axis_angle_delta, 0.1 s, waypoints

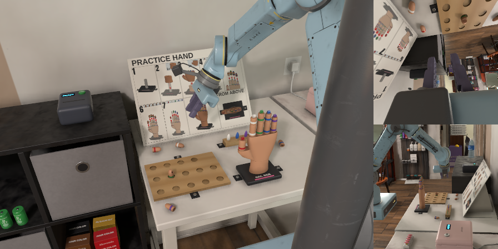R 564 130 179, 7 52 -85, -100 2 -7, 25. Base. Camera -216 359 608, 83 -23 -51, -28 -96 -3

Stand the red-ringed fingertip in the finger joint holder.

position: 3.8 3.7 -5.2; rotation: 0.94 0.04 -0.33 10.6
base: 0.0 0.1 0.0
